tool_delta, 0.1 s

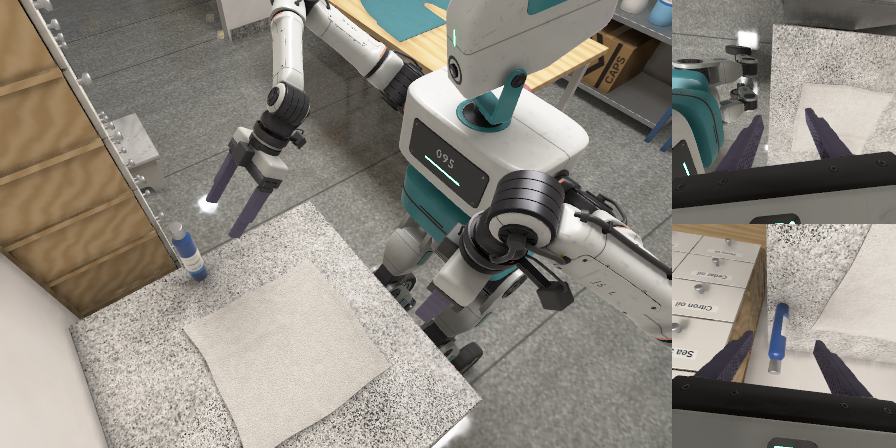R -226 657 521, -54 75 -38, 57 0 -82, 97. L 157 568 292, -10 98 15, -66 4 -75, 67. Base. Camera 817, 0 80 60, 100 0 0

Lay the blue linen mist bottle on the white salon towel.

R493501539499487499500 L521515513500498521497 B500500500
